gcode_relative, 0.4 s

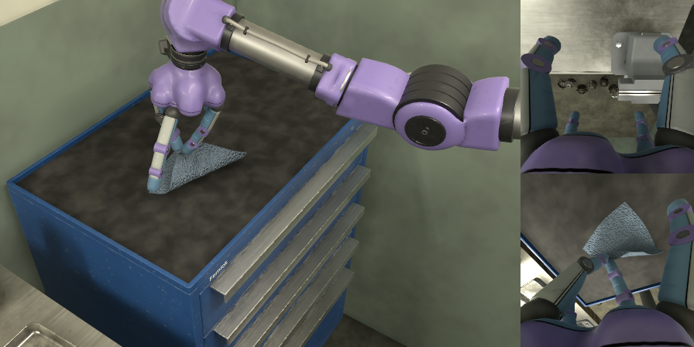R 714 -675 1049, 12 -6 -99, -89 43 -14, 0, tips 0 -11 183, 126 0 172, 0 8 182, -126 0 172. L 737 21 1058, 0 0 -100, 6 -100 0, 195, tips 0 110 179, 110 0 179, 0 -110 179, -110 0 179. Camera 692 221 1723, -10 -76 -65, -99 13 0

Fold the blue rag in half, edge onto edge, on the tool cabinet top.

T1 G91 G1 X7.4 Y-6.4 Z-5.2 A-0.7 B-1.4 C0.0 S0.0
